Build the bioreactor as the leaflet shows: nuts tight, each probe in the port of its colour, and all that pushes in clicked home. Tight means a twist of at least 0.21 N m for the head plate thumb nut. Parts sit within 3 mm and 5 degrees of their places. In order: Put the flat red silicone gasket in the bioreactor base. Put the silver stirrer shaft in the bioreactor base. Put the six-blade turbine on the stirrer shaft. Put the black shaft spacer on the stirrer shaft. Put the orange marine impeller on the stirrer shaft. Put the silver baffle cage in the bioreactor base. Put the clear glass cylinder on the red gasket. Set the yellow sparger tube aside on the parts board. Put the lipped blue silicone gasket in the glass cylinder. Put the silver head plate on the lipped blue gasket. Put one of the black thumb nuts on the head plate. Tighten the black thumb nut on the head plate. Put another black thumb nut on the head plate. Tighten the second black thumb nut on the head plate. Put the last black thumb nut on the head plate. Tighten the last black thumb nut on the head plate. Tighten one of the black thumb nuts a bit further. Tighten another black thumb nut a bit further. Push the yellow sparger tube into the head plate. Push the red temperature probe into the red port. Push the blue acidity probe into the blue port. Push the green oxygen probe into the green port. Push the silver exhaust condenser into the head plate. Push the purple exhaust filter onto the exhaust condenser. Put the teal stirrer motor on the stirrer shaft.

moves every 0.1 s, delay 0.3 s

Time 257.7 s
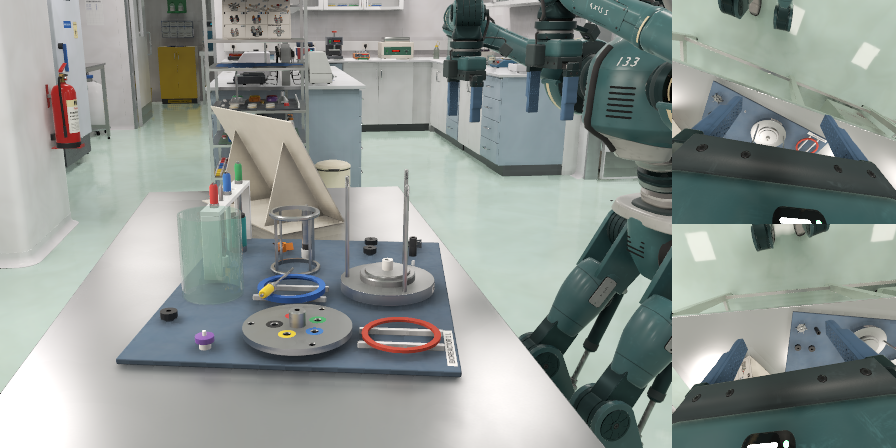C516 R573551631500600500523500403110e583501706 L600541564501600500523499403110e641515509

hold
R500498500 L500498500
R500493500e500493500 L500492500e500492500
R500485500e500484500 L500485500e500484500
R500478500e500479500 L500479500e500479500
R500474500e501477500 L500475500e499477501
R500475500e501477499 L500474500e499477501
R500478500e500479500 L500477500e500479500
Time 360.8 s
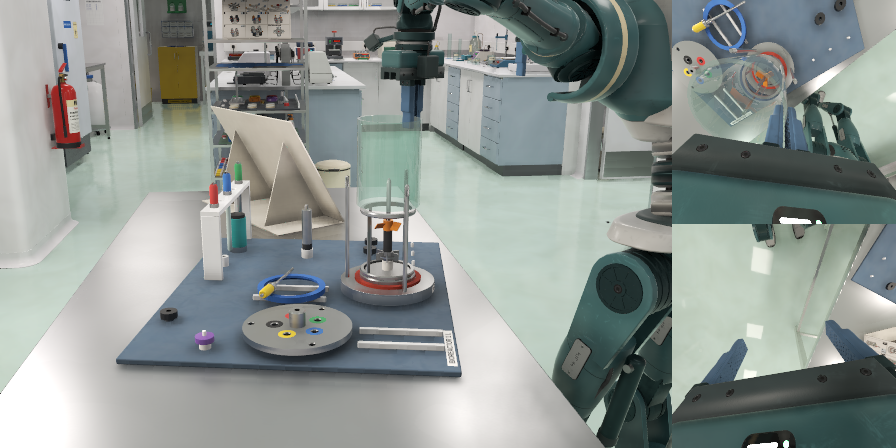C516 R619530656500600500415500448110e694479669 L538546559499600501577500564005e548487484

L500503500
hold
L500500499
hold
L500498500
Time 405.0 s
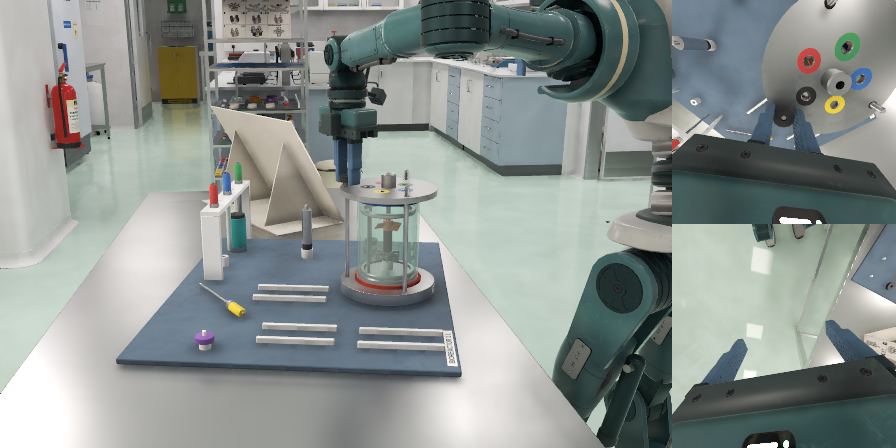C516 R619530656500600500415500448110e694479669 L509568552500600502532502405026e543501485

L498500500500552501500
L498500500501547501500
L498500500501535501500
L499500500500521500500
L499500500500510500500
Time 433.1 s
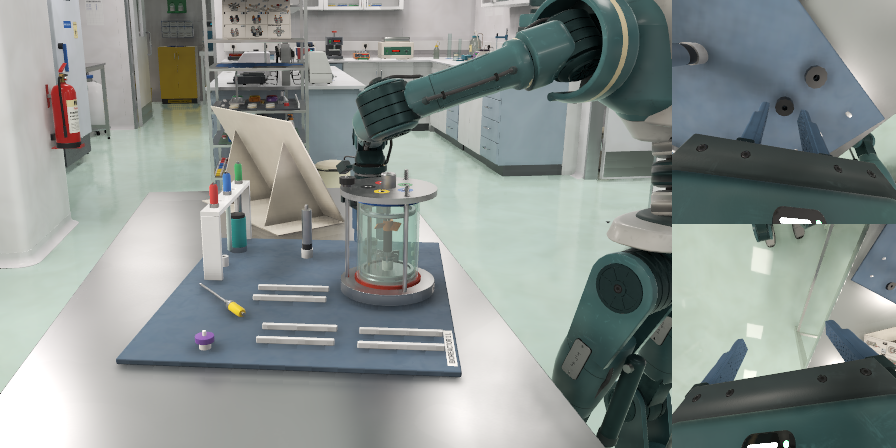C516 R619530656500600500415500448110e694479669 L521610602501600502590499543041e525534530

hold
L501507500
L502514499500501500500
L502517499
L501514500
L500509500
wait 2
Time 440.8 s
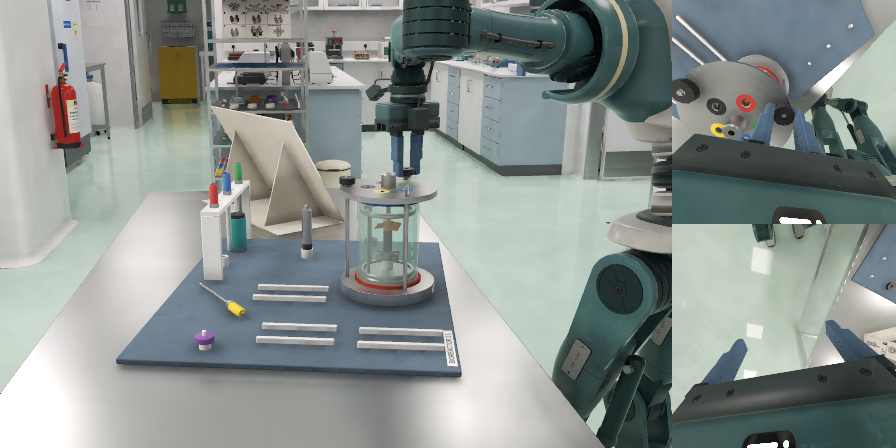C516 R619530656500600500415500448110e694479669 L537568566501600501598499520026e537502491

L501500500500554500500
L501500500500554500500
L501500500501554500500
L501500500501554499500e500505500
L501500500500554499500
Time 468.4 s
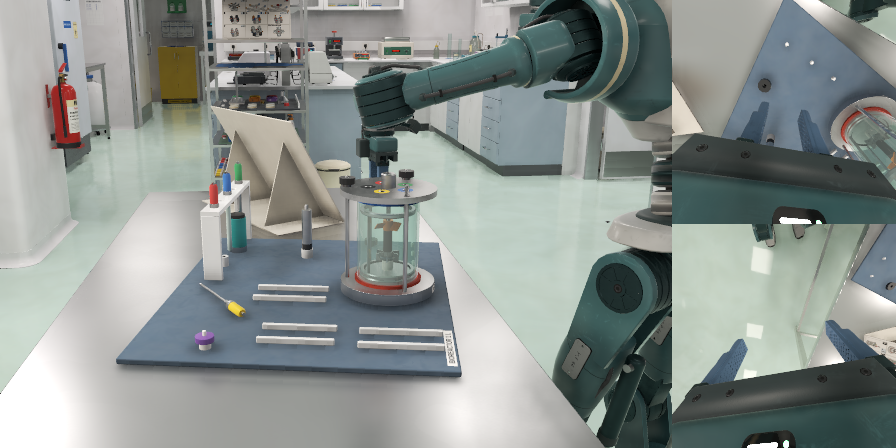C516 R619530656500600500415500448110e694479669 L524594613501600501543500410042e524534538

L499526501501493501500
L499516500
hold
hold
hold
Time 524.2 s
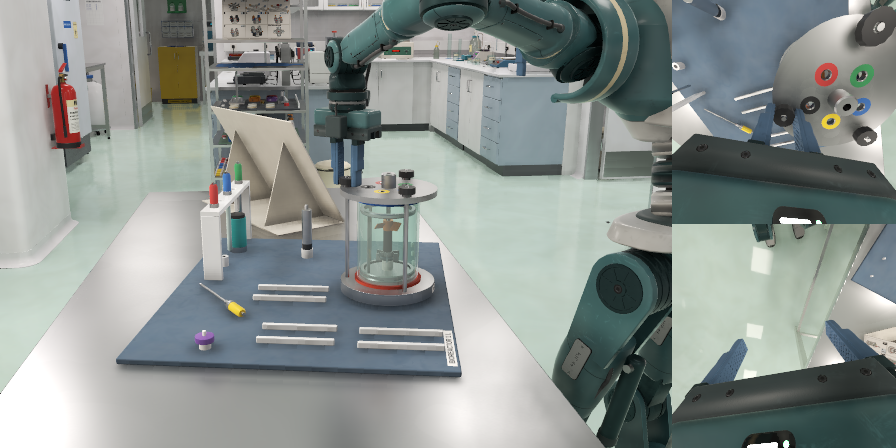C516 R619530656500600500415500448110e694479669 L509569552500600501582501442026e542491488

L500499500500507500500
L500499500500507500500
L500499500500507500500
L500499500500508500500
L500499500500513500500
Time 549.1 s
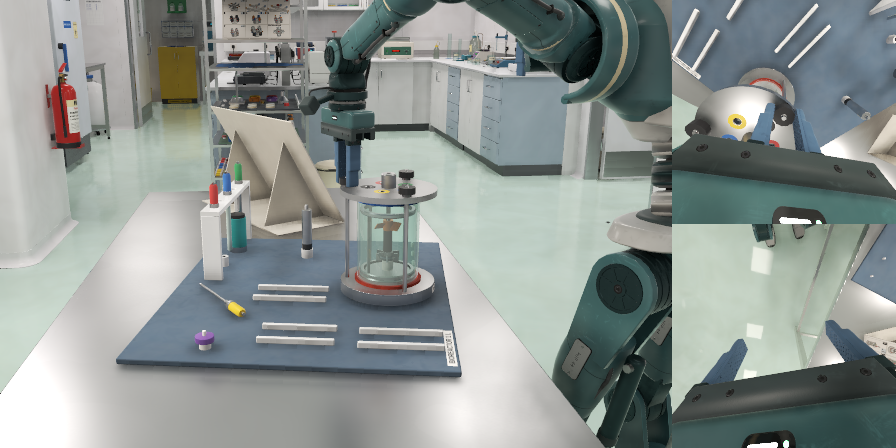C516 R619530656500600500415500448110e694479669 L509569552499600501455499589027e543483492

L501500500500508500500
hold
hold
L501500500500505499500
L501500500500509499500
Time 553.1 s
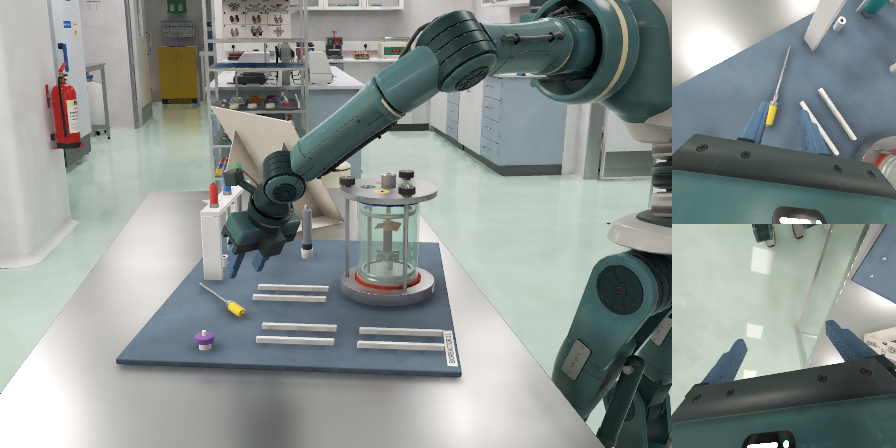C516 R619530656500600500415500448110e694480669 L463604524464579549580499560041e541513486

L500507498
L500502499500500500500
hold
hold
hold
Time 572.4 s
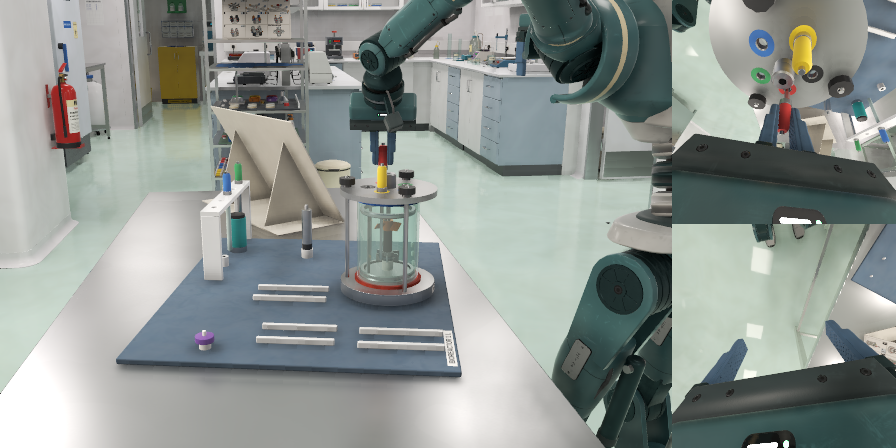C516 R619530656500600500415500448110e694479669 L525562561503588547400499508015e560477480

L500506500
L500506500
L500505500
L500505500
hold
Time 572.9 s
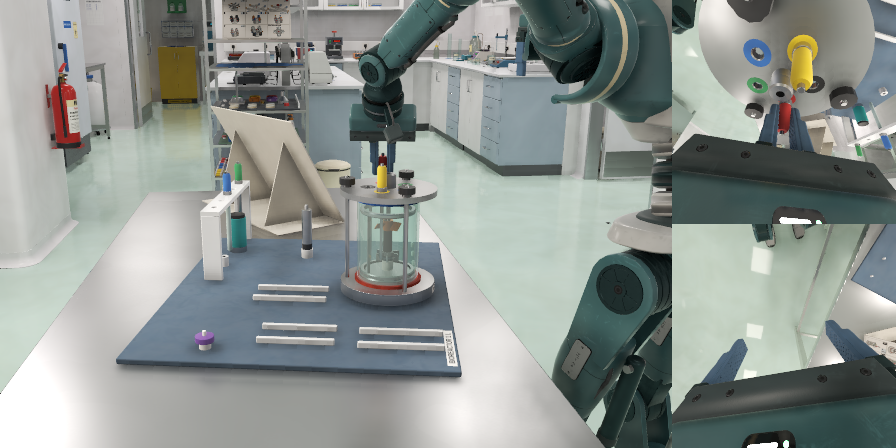C516 R619530656500600500415500448110e694479669 L525565561503588547400499508015e558478481

hold
hold
L499500500
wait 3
L499500500500500500515
hold
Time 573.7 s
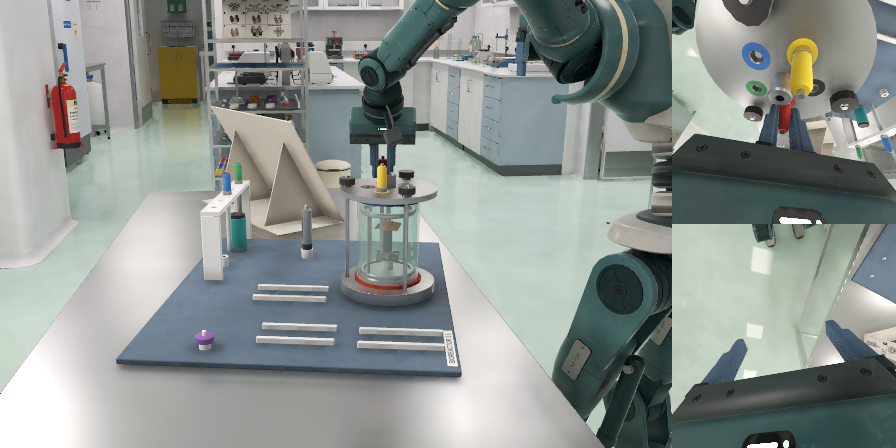C516 R619530656500600500415500448110e694479669 L525566560503588547400499508015e558478481

hold
hold
L501498500
L501492500
L501483501
L500474501
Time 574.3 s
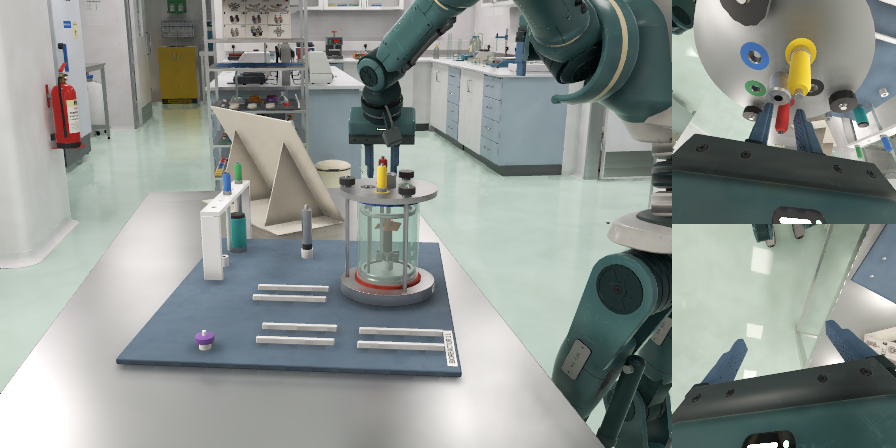C516 R619530656500600500415500448110e694479669 L525566560503588547400499508030e558478481

L499470501
L495471502500499500500
L486477506500498500500
L472487513500496500500e483506507
L461496518500495500500
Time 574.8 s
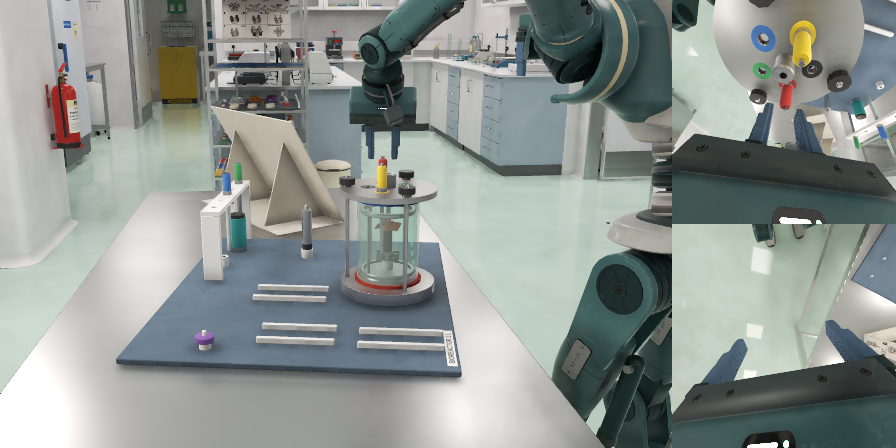C516 R619530656500600500415500448110e694479669 L524553561503588547400499508030e563474480

L454501521501494500500
L452503522501493500500
L452505522500493500500
L452506522500493501500
L451506522500493501500
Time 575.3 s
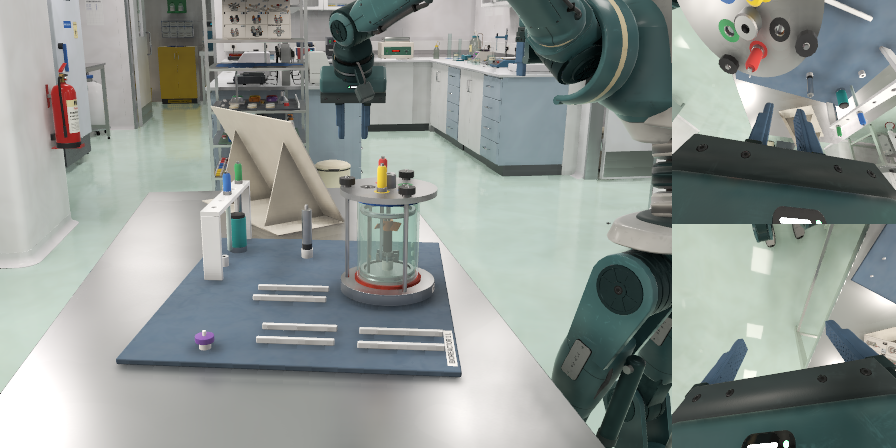C516 R619530656500600500415500448110e694479669 L507549569499588548400499500030e549480488

L453505521500493501500
L458506519500493501500e474547520
L462506518501493501500e477564520
L462507518501492501500e480578530
L460508519500491501500e483570544
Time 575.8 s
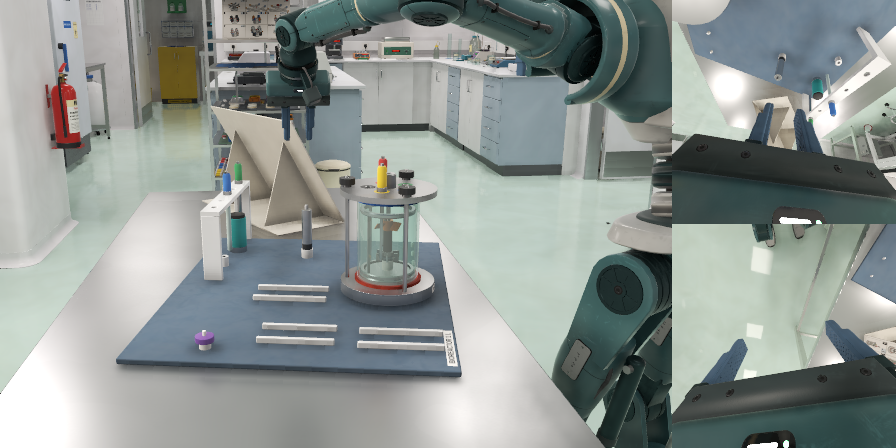C516 R619530656500600500415500448110e694479669 L480552582493588547401499487030e533498499

L459508524500489501500e485547554
L457510526500487501500e488528558
L459513526499487501500
L466518522499489501500
L476521516500492502500
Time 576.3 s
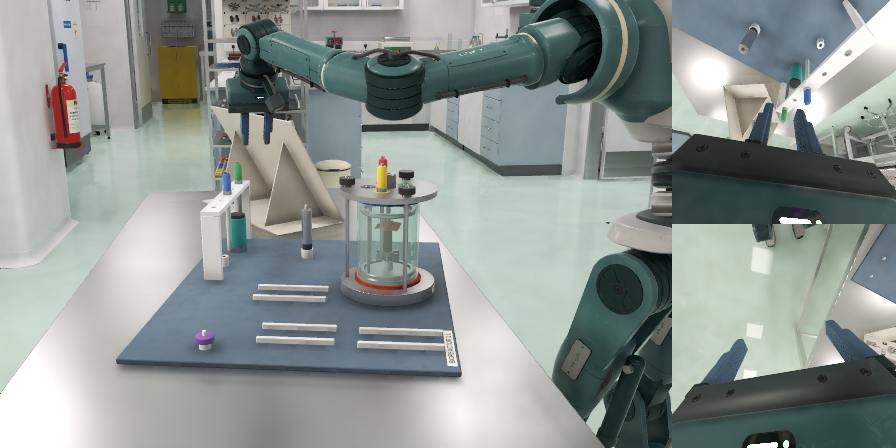C516 R619530656500600500415500448110e694479669 L458556592484587547405500468030e524528522

L487520508
L494514502
L498507500
hold
hold
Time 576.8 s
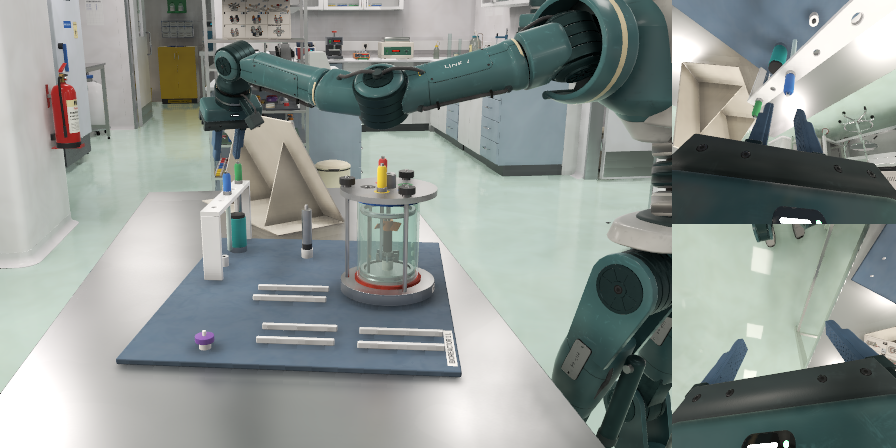C516 R619530656500600500415500448110e694479669 L447566599479587545409500458030e523530538

hold
hold
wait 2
L500507500499499500500
L500516501
L500522501
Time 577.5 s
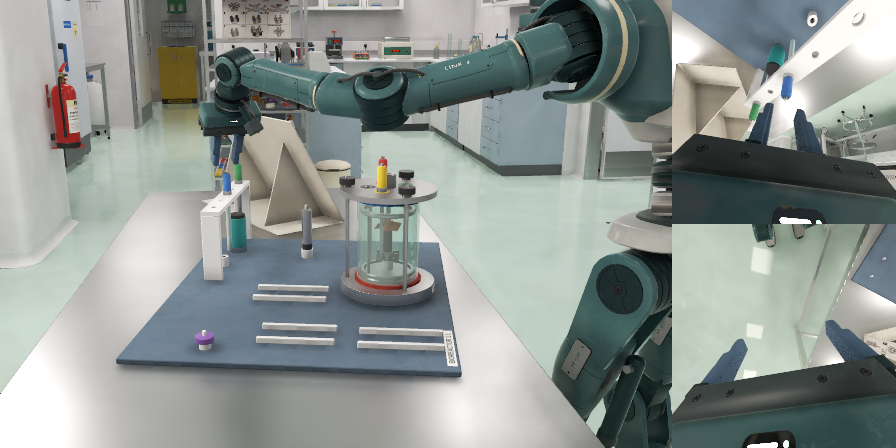C516 R619530656500600500415500448110e694479669 L447567598478587545409499458030e523531537

L500523501
L500521500
L500517500
L500510500
hold
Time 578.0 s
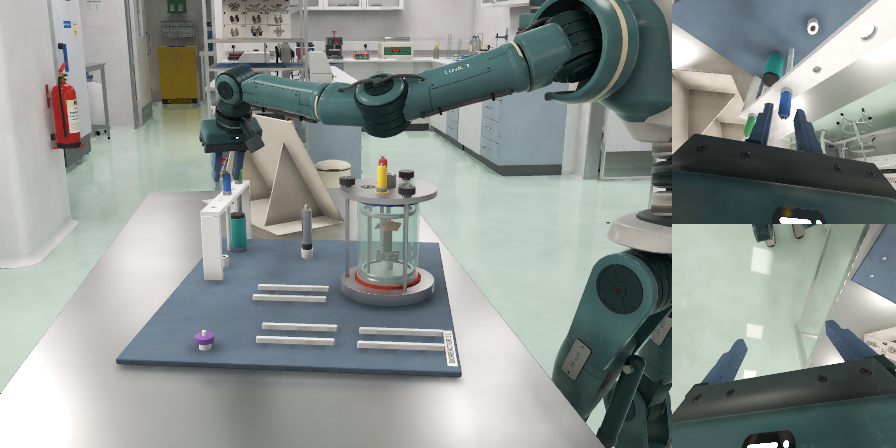C516 R619530656500600500415500448110e694479669 L446578599478587544410499457030e524534538

hold
hold
L500500500500500499470
hold
L500500500500500500500
hold
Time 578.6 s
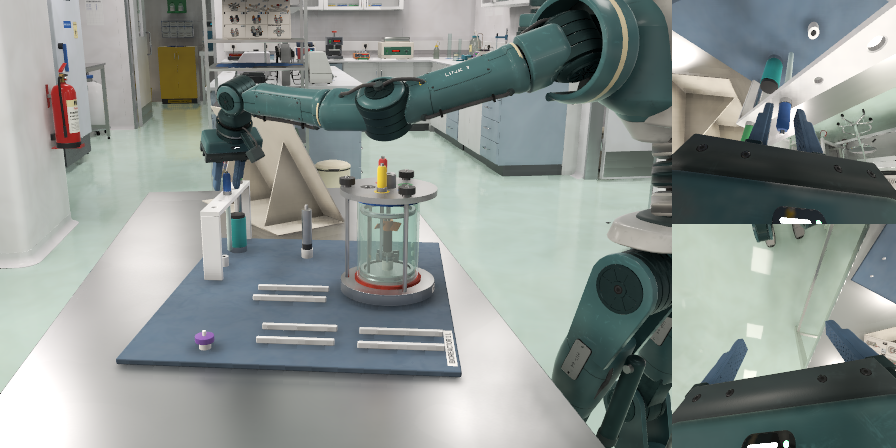C516 R619530656500600500415500448110e694479669 L446580599478587544410499457023e524535539

hold
hold
L500495500
L500487500
L500477500
L500470499
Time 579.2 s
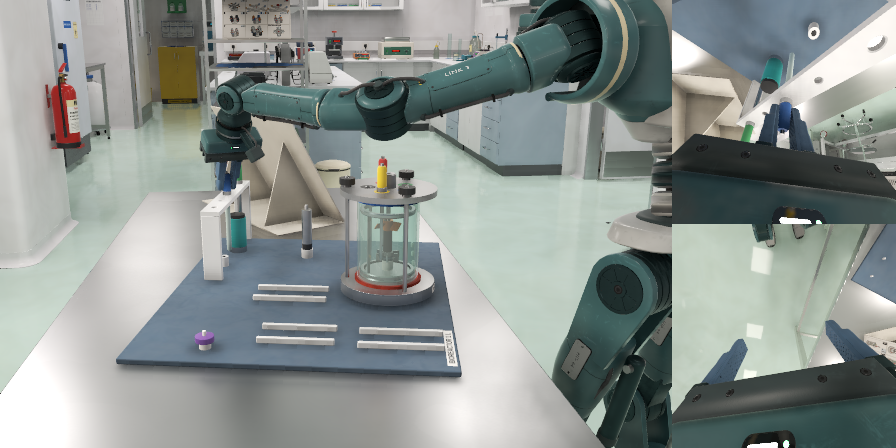C516 R619530656500600500415500448110e694479669 L447579599478587544410499457015e524535539

L500465499
L500465500
L500465500
L500465500
L500465499500501500500
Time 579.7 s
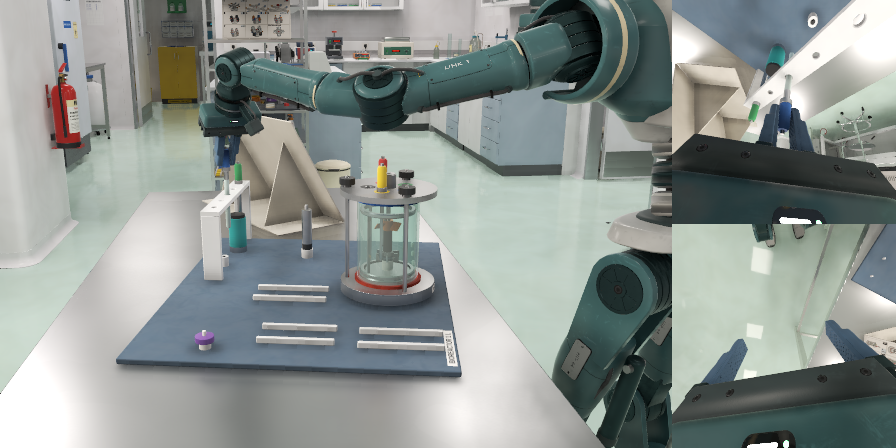C516 R619530656500600500415500448110e694479669 L447564599478587544410499457015e523529538

L500464500500504500500
L505468498500509500500
L514475494500514500500
L524482487500519500500
L534486481500525500500
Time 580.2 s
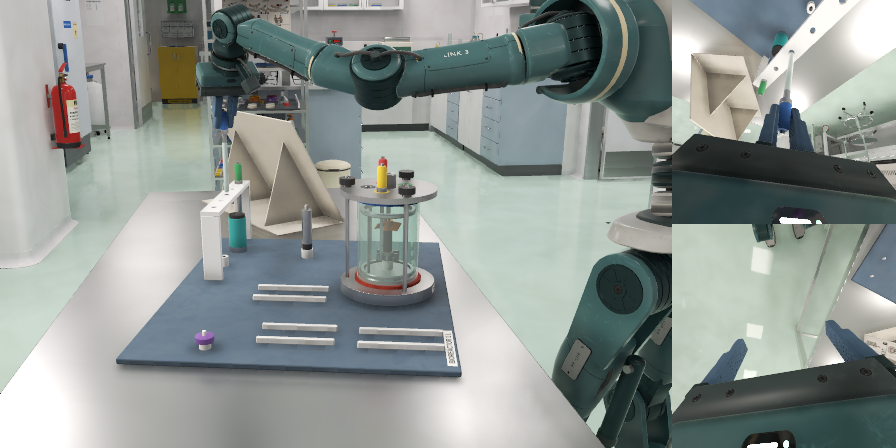C516 R619530656500600500415500448110e694479669 L448545598481587545407499463015e521521541

L541488477500528500500
L545489475500528499500
L547489474500528499500
L547490473500528499500
L547491472500529499500
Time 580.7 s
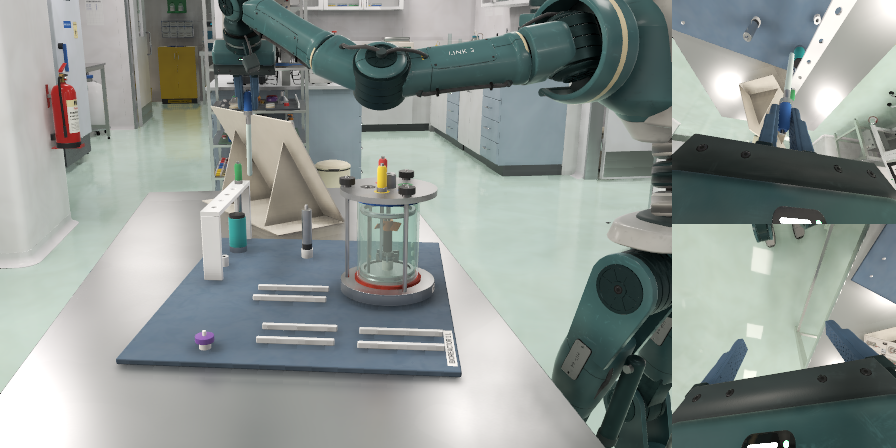C516 R619530656500600500415500448110e694479669 L466537588500588548400498505015e522521525

L547491471500529499500
L547490471500528499500
L547489471500528499500
L547489471500528499500
L546490471500528499500
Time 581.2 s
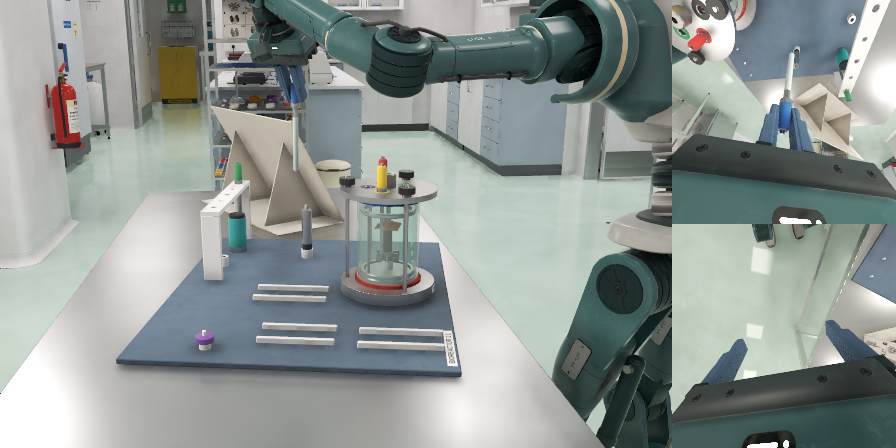C516 R619530656500600500415500448110e694479669 L491532574524588540416498555015e529510503

L545490471501528499500
L545490471500529499500
L544491471500529500500e519488483
L543492471500528500500e522486483
L539495473500526499500e524477487
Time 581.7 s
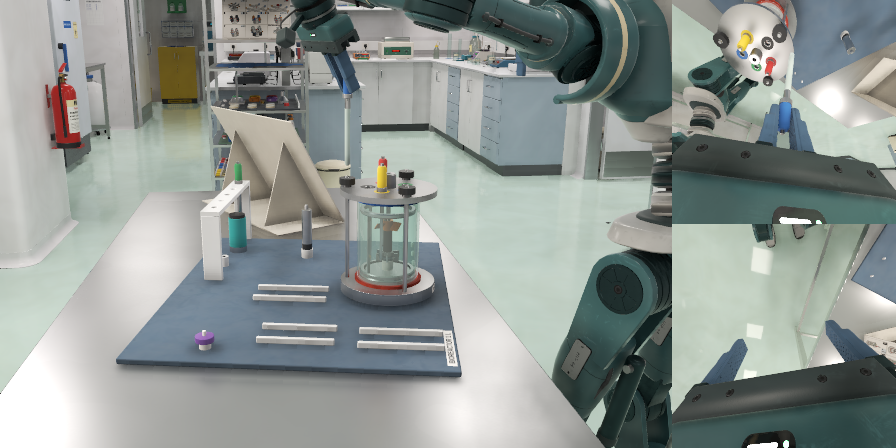C516 R619530656500600500415500448110e694479669 L516527559540589522454498589015e541490490

L532499478500523499500e523473492
L523506484500520499500e517477497
L513515490500516500500e507488501
L505520495500511500500
L501521498
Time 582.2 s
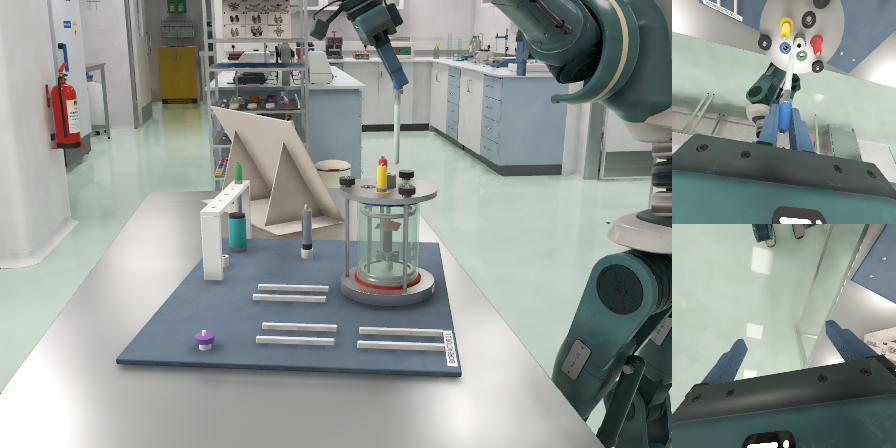C516 R619530656500600500415500448110e694479669 L534527546546589502498499600015e553480484

L500515500
L500507500500500500500
hold
hold
hold
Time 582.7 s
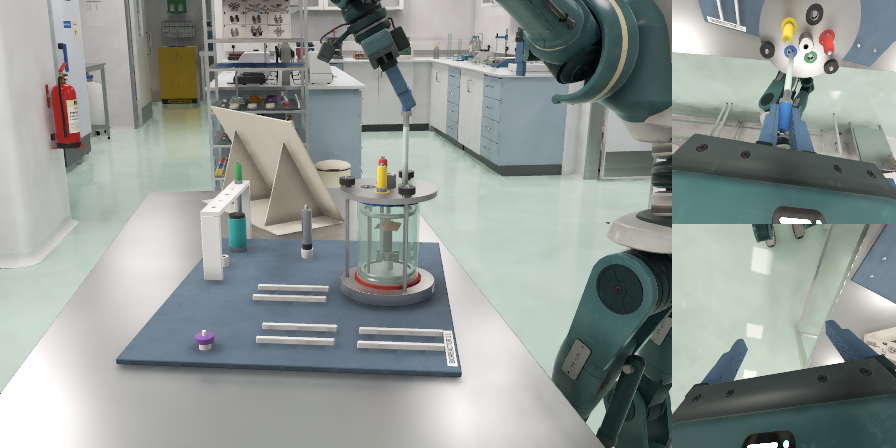C516 R619530656500600500415500448110e694479669 L536535545546589497508499600015e552480484

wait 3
L500501500
L501502499499500500500
L501503499
L500504499
L500505500
L500505500
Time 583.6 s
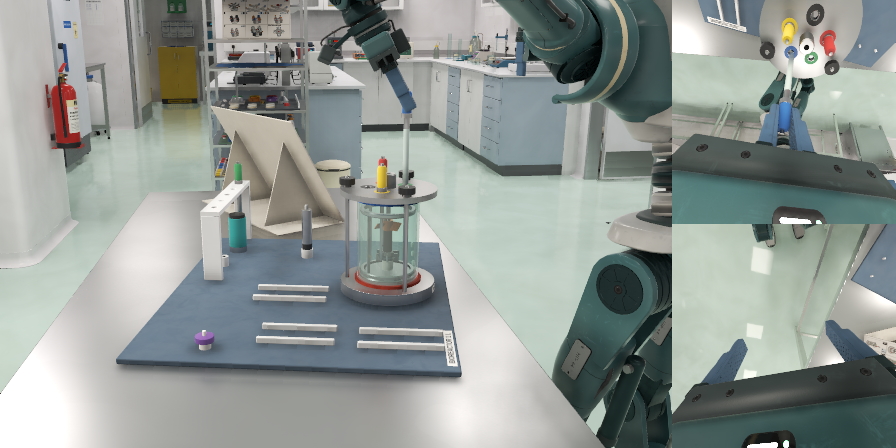C516 R619530656500600500415500448110e694479669 L536536545546589497508500600015e552480484

L500503500
hold
hold
L500507500
L500515500
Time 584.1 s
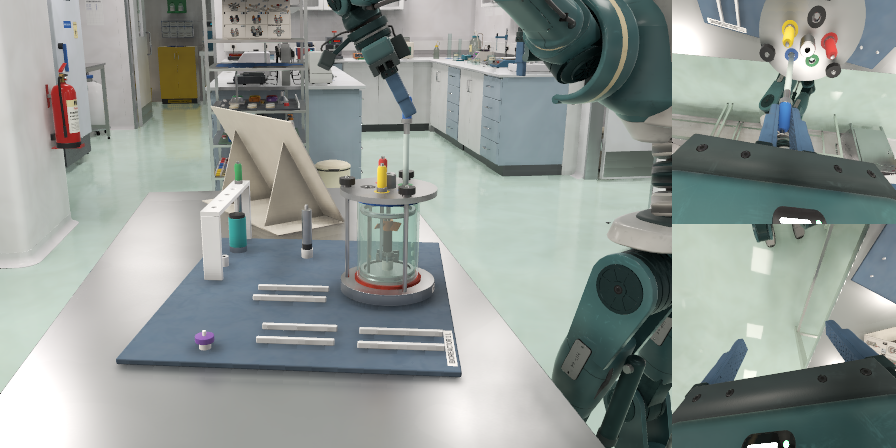C516 R619530656500600500415500448110e694479669 L536538545546589497508500600015e552480485

L500524500
L500531500
L500536500
L500536500
L500534500
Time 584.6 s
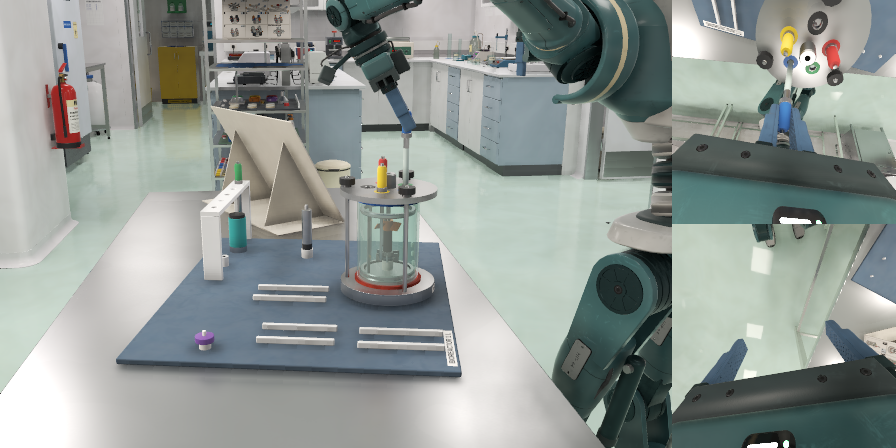C516 R619530656500600500415500448110e694479669 L536547544546589497508500600015e550482485

L500531500
L500523500
L500515500
L500509500
L500506500
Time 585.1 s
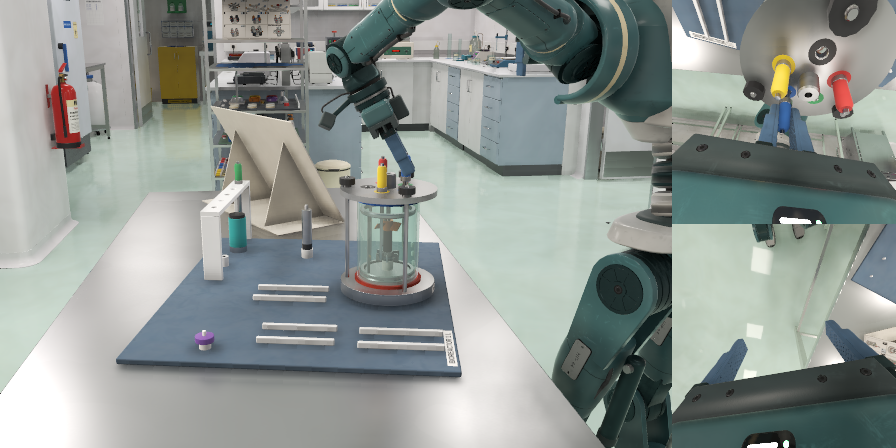C516 R619530656500600500415500448110e694479669 L536564544546588497508500600015e545485488

hold
hold
hold
L499500500
hold
hold
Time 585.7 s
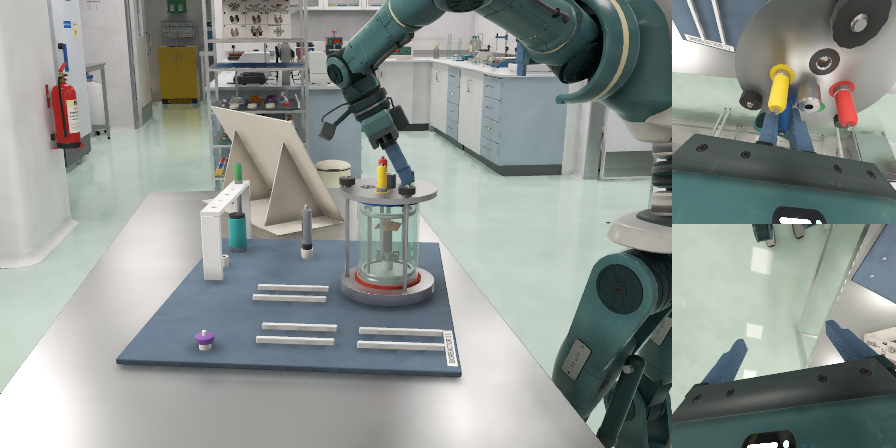C516 R620530656500600500415500448110e694479669 L536566544546589497508499600015e545486488

hold
L500500500
hold
hold
hold
L500500500500500500515
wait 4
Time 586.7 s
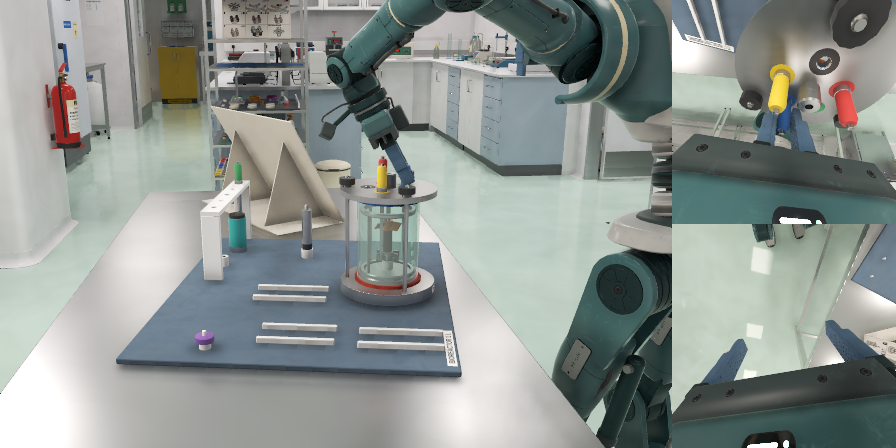C516 R619530656500600500415500448110e694479669 L536566544546589497508499600030e545486488

L500496500
L500490500
L500480500
L500472500500500501500
L497470502500501503500
L493473505500503505500
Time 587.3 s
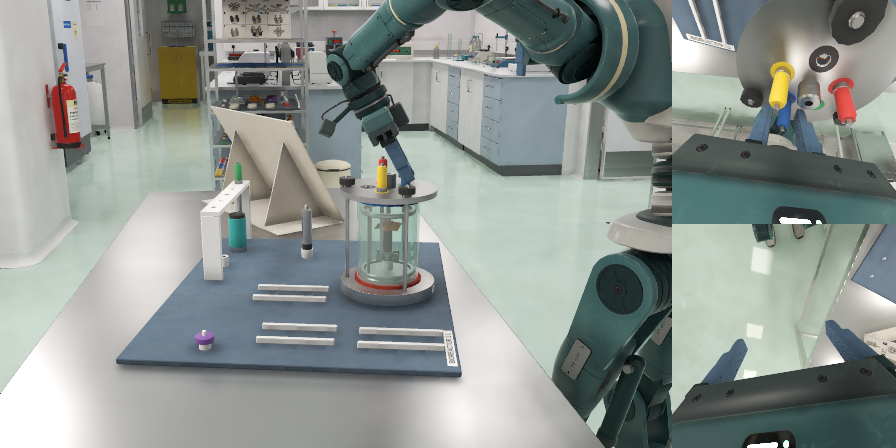C516 R619530656500600500415500448110e694479669 L536563544546589497508499600030e547484487

L484482514501505508500
L473492524501506511500
L464499532502507512500
L460504536502507512500
L459506537503507512500
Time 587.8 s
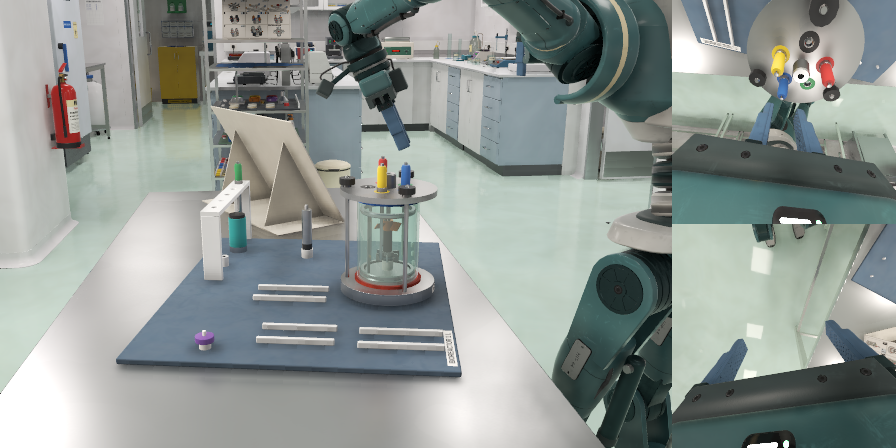C516 R620530656500600500415500448110e694479669 L531550548536593496513499599030e545484488

L459507538503507513500
L458507538503507513500
L458508538504506512500e478572543
L458508539504506512500e485551545
L459506540504507513500e489526541
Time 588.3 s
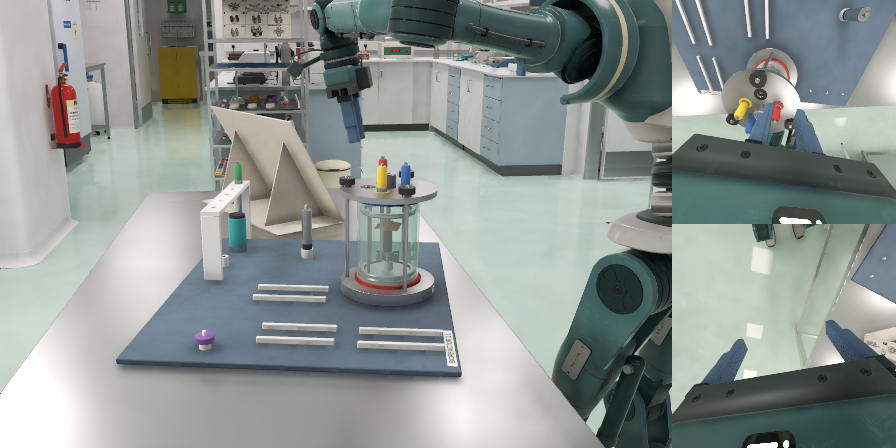C516 R619530656500600500415500448110e694479669 L509552568514599497527500596030e529510503

L459506540504508513500e491512538
L458506539505508513500e494510535
L458506539505507513500
L459506539505507513500
L459505540506507513500
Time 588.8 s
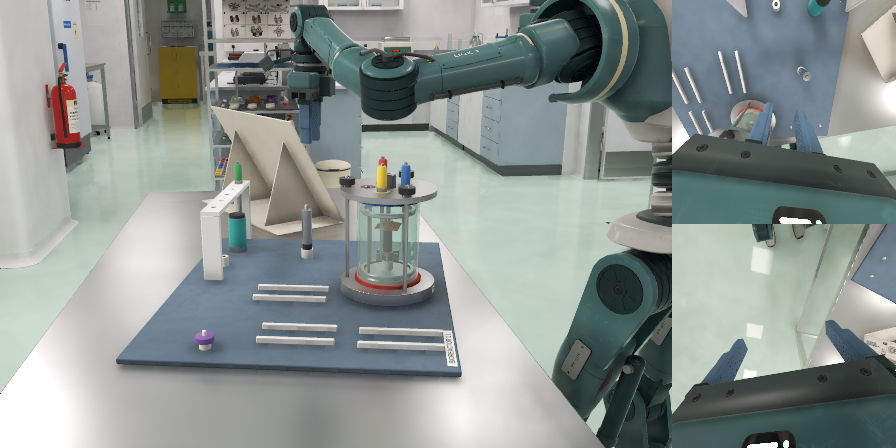C516 R619530656500600500415500448110e694479669 L487555588493600504538499593030e523526525

L458505540506508513500
L458505540506508513500
L459505540507507512500
L462508536507506511500
L468514531506506510500
